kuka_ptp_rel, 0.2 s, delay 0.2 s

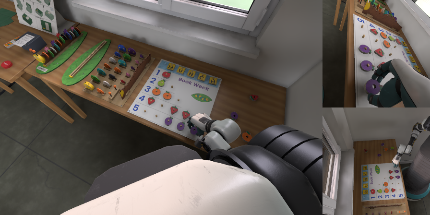R joints -40 22 127 14 -49 4, 244 -276 803, 0 0 -100, 98 17 0, 33, tips 14 21 124, 23 68 126, 6 69 125, -10 42 56, -22 42 51. Torso joints 411. Base. Camera 54 -28 1497, 46 -18 -87, -36 -93 0

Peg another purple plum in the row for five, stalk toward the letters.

PTP_REL {A1 0.64, A2 -1.16, A3 -1.46, A4 0.12, A5 0.62, A6 -1.42}
GRIP(17.7)
